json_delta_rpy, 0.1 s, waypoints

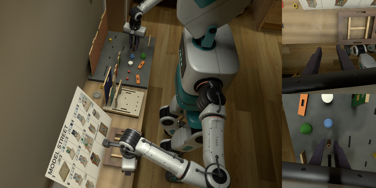R 366 -381 34, 0 0 -100, 96 -29 0, 27. L 360 440 158, 0 0 -100, 0 -100 0, 45. Base. Camera 360 806 1207, -3 -57 -82, -100 -3 6

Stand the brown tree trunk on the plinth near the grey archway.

{"right": {"position": {"x": 0.4, "y": 0.0, "z": 0.5}, "rotation": {"roll": 0.3, "pitch": 0.1, "yaw": 0.6}, "grip": 0.00}, "left": {"position": {"x": -0.2, "y": -0.1, "z": 0.1}, "rotation": {"roll": -0.2, "pitch": 0.2, "yaw": 0.3}}}
